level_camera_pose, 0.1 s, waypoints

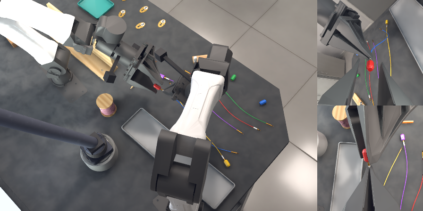R -66 925 513, -47 85 25, 47 0 88, 2. L -93 921 528, 82 40 -42, -52 83 -23, 35. Camera 1073, -8 89 45, 100 9 0
R484731378453585525547500588002 L477730382582540458448583477035

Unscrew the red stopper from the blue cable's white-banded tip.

R484731378453585525547500588000 L477730381582538457475591533036
